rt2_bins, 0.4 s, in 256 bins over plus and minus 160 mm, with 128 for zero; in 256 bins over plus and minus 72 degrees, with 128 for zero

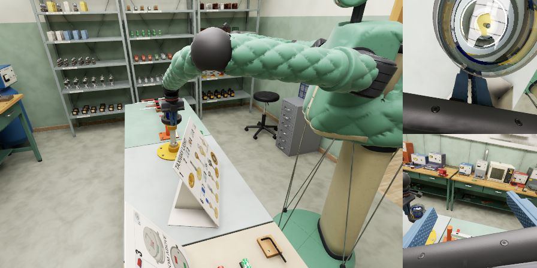R 721 -414 1330, 81 58 -7, 56 -74 37, 110. L 819 69 990, 1 -1 -100, -89 -45 -1, 7. Base. Camera 479 1086 1474, 17 -87 -46, -98 -18 -2

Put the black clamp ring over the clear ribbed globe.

0 128 128 128 128 128 128 0 128 128 128 128 128 128 213 128 128 128
